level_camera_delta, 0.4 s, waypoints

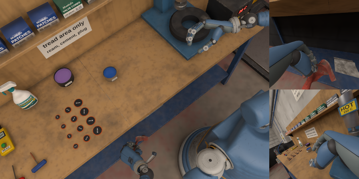R 245 1084 783, -65 47 -60, -75 -28 59, 46, tips 26 39 198, 37 110 200, 8 110 200, -22 112 194. L -153 1610 334, 11 86 49, 93 9 -36, 0, tips 28 -61 196, 38 -86 199, 7 -85 199, -22 -82 194. Camera 2170, -8 90 43, 100 9 0

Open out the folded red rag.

R418560490490514502499t500500500i500500500m500500500r500500500 L595349462529542487500t501484495i499513495m501506497r500500500
